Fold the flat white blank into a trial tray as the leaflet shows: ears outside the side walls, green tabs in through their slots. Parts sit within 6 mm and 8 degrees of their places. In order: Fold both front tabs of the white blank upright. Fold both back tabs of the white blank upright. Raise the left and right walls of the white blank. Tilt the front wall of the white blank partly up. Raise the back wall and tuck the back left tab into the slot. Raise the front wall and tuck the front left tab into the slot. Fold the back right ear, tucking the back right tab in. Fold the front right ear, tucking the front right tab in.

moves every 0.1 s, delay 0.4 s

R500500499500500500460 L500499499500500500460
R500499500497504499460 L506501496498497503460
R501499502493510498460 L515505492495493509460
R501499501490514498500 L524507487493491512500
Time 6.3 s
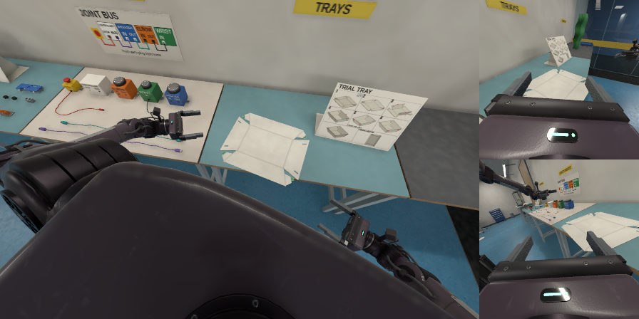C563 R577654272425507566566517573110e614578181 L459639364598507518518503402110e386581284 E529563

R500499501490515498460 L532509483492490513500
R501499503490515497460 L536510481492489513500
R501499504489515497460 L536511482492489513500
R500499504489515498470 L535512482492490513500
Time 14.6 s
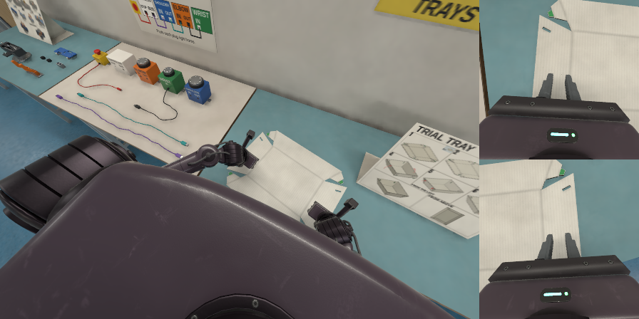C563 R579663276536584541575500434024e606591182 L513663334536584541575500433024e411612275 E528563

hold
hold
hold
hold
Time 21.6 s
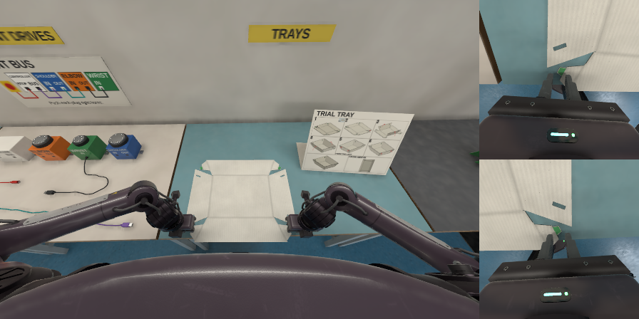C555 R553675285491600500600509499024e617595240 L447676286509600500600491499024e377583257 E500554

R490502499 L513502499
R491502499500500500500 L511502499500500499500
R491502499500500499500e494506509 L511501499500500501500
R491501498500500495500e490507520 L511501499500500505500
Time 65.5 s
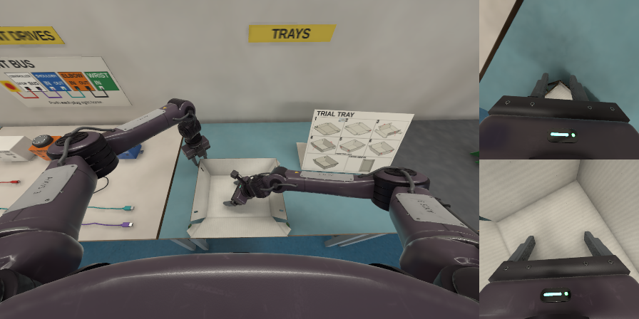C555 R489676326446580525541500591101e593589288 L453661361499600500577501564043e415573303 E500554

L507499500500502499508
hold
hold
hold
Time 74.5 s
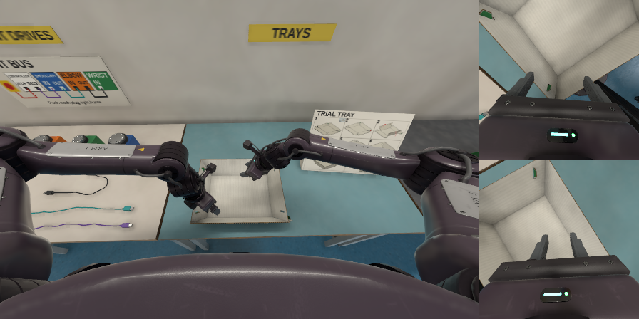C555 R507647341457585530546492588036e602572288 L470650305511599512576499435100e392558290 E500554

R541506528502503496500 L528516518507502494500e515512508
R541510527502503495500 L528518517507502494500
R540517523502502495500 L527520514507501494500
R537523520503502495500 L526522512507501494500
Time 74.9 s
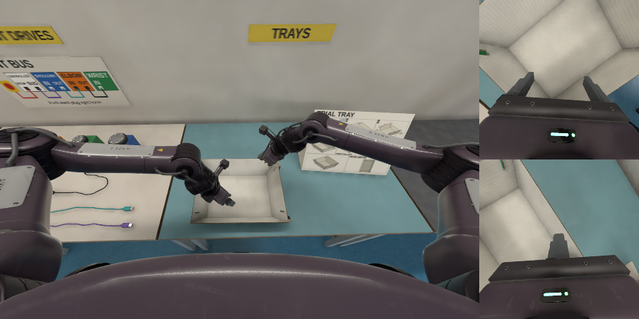C555 R524643355464587534549487586000e607567285 L484655315521595522575499433100e398563295 E500554

R531532513503503495500e497506501 L525524510507502493500
R523538505503503496500 L523525508507502493500
R512534498502503496500 L517521506507501494500
R503525494502502496500 L512516503507501494500
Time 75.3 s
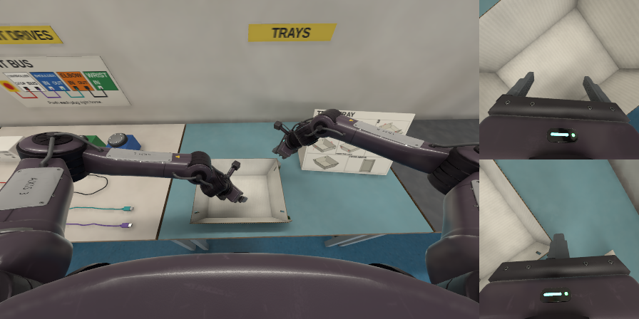C555 R543649366471588538551481584000e608566284 L497663322529591531573500432100e405569298 E500554

R499512495502501497500 L505508501505501496500
hold
hold
hold
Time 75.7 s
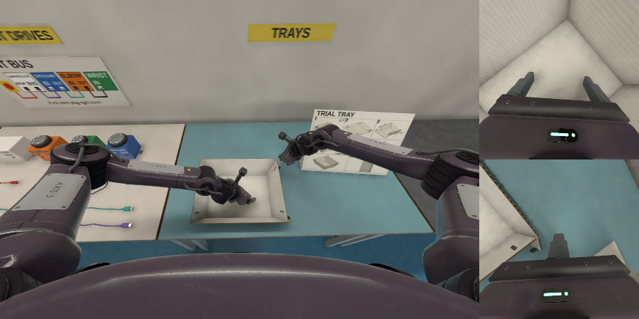C555 R551664368478588541553475581000e607570283 L506673326538584539571500430100e410577298 E500554

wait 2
R498498499 L499500498
L498500497
hold
R499499499
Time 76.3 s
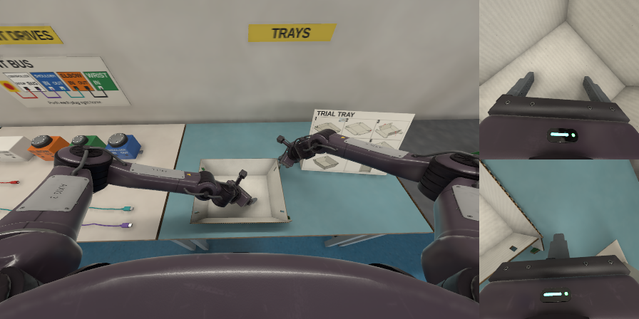C555 R551666367480588543553473581000e607572283 L507674326540582541571500429100e411579298 E500554

hold
hold
L500502499
L500509499
L499512499
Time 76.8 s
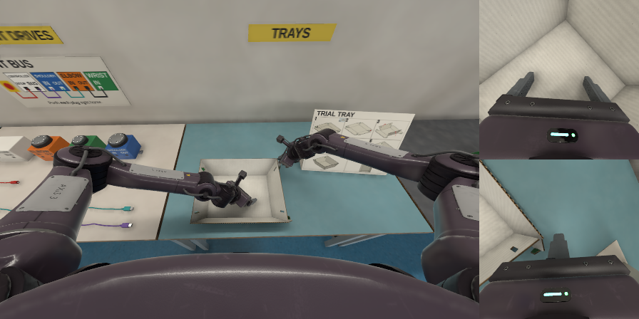C555 R551666367480588543553473581000e607572283 L507674326540582541571500429100e410579298 E500554

L498510499
L498511499
hold
hold
hold
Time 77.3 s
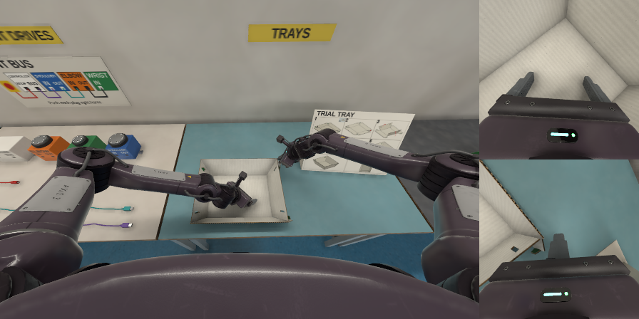C555 R551666367480588543553473581000e607572284 L507676326541581541571500429100e411580298 E500554

hold
R501501490
R502502480
R503500479
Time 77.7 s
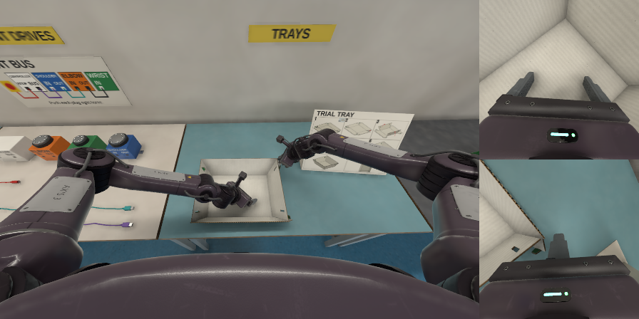C555 R551666368480588543553473581000e607572285 L507676327541581542571500429100e411580298 E500554

R503495483 L498509499
R500494484
R497493485
R494493488
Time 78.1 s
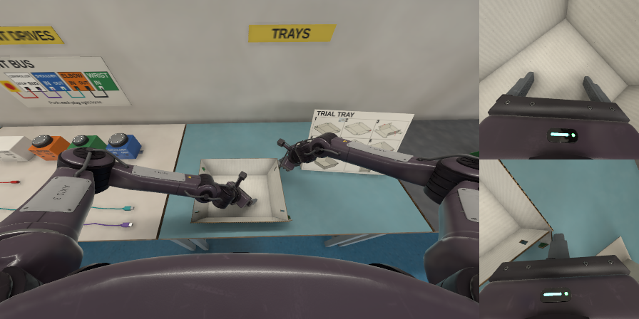C555 R551666363480588543553473580000e609572282 L507676327541581542571500429100e412580298 E500554

R492493491
R490494494
R490494497
R492496498
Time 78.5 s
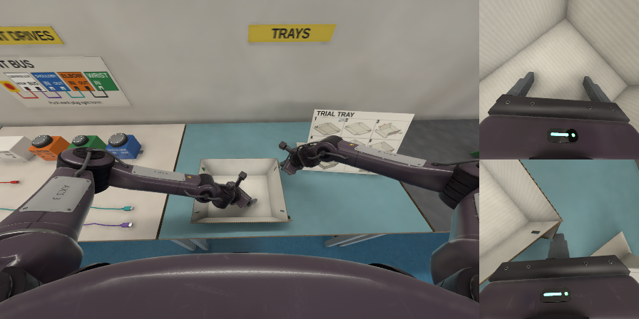C555 R551663357480588543553473580000e613570278 L507676327541581542571500429100e411580298 E500554

R495497499
R495498499
R495497500
hold
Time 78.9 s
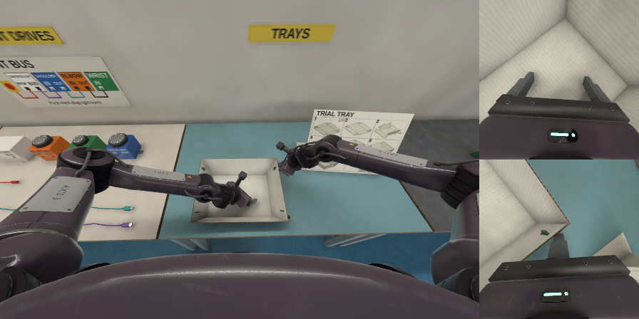C555 R548661355480588543553473580000e613570278 L507676327541581542571500429100e411580298 E500554

hold
R502498500
R508498498
R514498490500501501500
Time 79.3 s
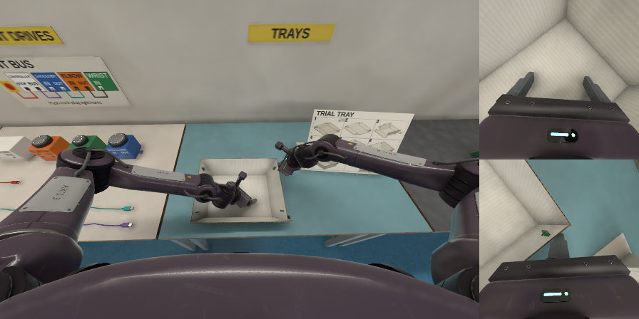C555 R547661354481588543553473580000e612570278 L507676327541581541571500429100e411580298 E500554

R517500480499502502500
R516501469498506505500
R512501461496511508500
R509502458495513509500
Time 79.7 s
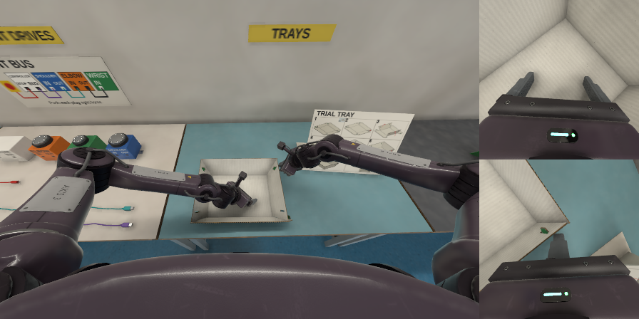C555 R550660354480588543553473580000e614569277 L507676327541581542571500429100e412580298 E500554

R507503459495513510500
R506503458495513510500
R505503458495513510500
R503503458494513510500
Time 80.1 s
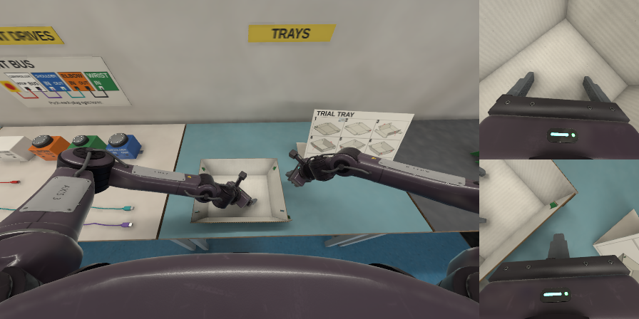C555 R555660339477588541564481574000e621567266 L507676327541581542571500429100e411580298 E500554

R502504458494513510500
R501504458495513510500
R500504458495513510500
R498505458495513509500
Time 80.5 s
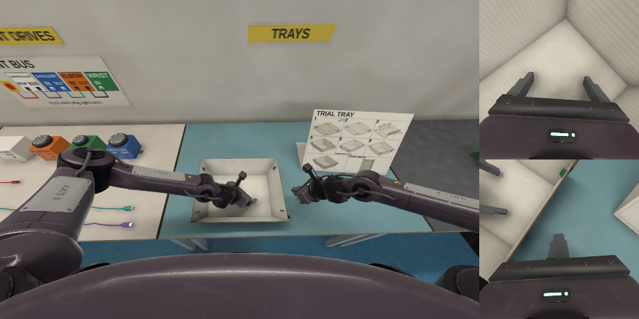C555 R558662320472587540580498560000e627564251 L507676327541581542571500429100e411580299 E500554

R495507459495513509500
R489509462495513510500
R484510469495513510500
R481510488496511508500
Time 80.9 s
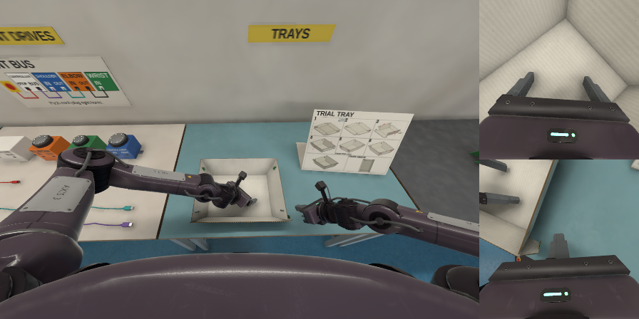C555 R558664302467586539589515542000e629558239 L507676327541581542571500429100e411580299 E500554

R482507507497507506500
R489502512499504503500
R496497510
R498495508500500500500
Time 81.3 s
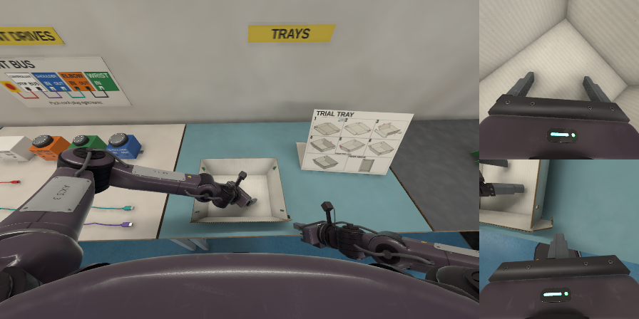C555 R553668287463584540592531522000e630557235 L507676328541581542571500429100e411580299 E500554

R498495508
R497494508
R495494508
R493493507
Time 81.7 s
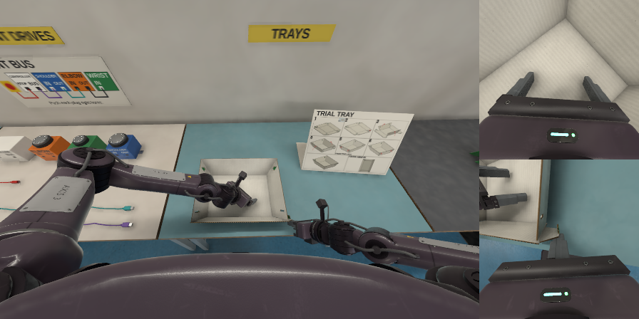C555 R549668292461583541592535517000e629561239 L507676327541581542571500429100e411580299 E500554

R493494504
R493496502
R494497501
R494497500
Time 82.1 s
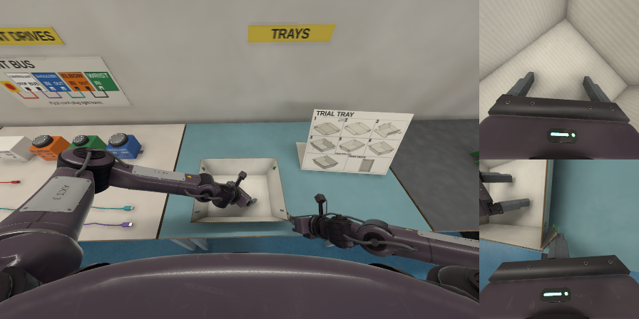C555 R548666295461583540592535517000e629561240 L507676328541581542571500429100e411580299 E500554

R493497500
R492497499
R492497499
hold
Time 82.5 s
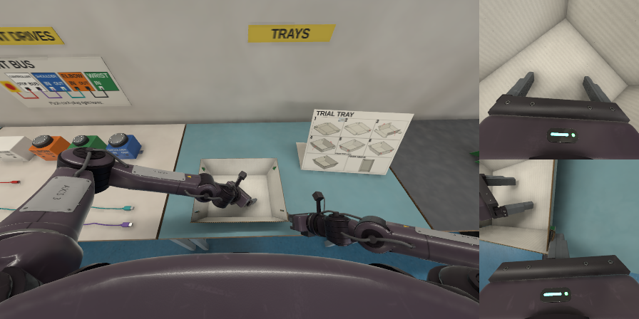C555 R546665296462583541592535517000e629562241 L507676327541581541571500429100e411580299 E500554

hold
hold
R500495496 L498495498
R506493493500498500500 L498482498
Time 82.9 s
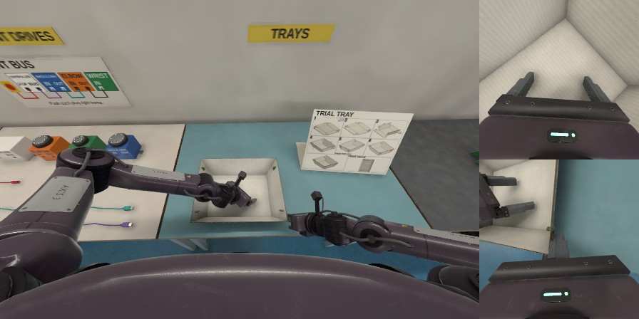C555 R545664296462583541592534517000e628563242 L506676327541581541571500429100e411580299 E500554

R512495493502494498500 L499472500500498500500
R511494494505488497500 L498470498500497500500
R513492495506485496500 L494465498500497500500
R516489498506484496500 L489460499500497500500
R516488501506484496500 L481460500500496500500
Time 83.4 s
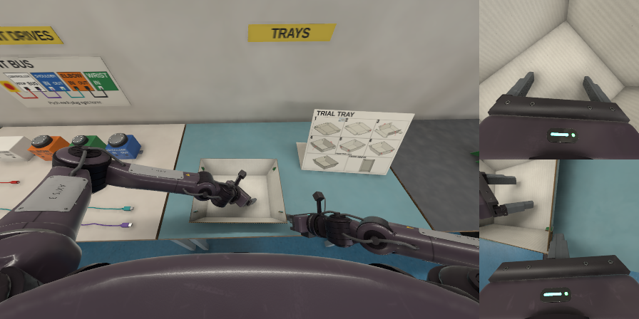C555 R546663294461583540592535518000e629560238 L506673326541582541571500429100e410578298 E500554

R515488503506485495540 L475463500500496500510
R514488504506485495540e499493486 L469468501500497500500e475476487
R513487506506485496540 L465473501500497500500e472478482
R512486509506485496540 L461478500500497500500
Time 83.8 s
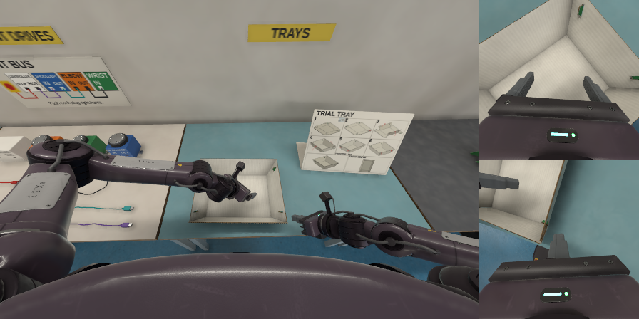C555 R552659293457582538588527540000e629554232 L504657326539582542574500432100e404572297 E500554

R511487509505485496540 L459483501500497500500
R510487511506485496540 L457488502500497501500
R509488511506484496540 L457491502500497501500
R507491509505485496540 L465494501500497500500
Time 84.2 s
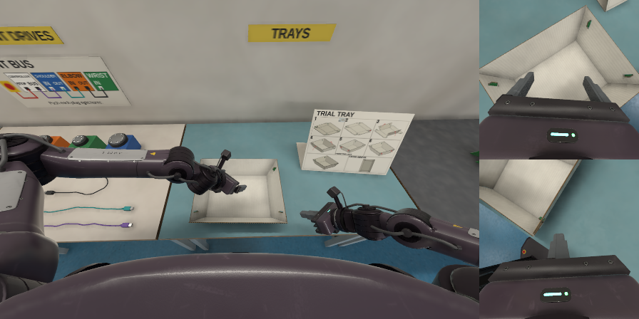C555 R559654295454581536577517561000e629549225 L491643327537582544577500436100e393563291 E500554

R505493507505486496540 L475496501500497500500
R502496503504491497540 L487498501500498500500
R500499501502497499532 L496500500
R500500499500500500500
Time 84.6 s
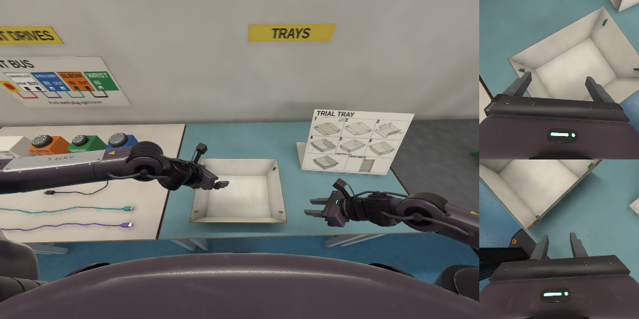C555 R564648300451581531561506579050e629548224 L473637328534582546580500440110e379558276 E500554

hold
hold
hold
hold
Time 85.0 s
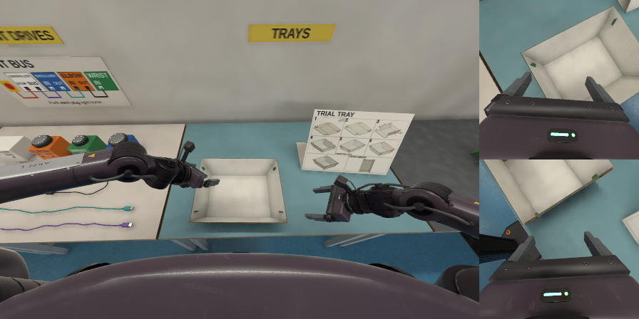C555 R565646302450582529550499587107e629548225 L467636329533582547582500442110e376557270 E500554

hold
hold
hold
hold
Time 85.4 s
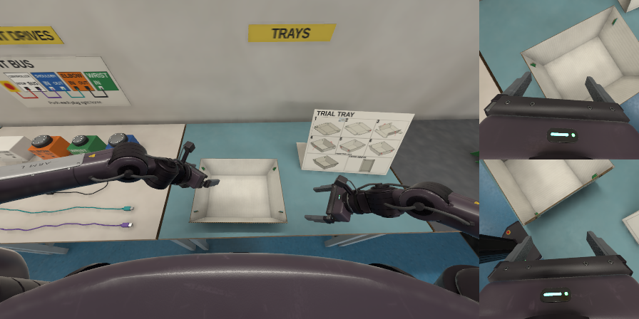C555 R565646302450582529550500587110e629548225 L467636329533582547582500442110e375557270 E500554

hold
hold
hold
hold
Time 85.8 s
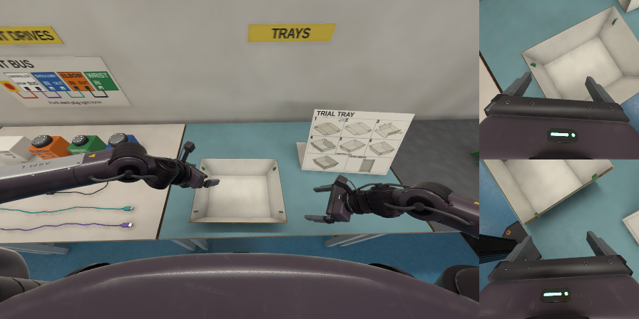C555 R565646302450582529550500587110e629548225 L467636329533582547582500442110e375557270 E500554

done
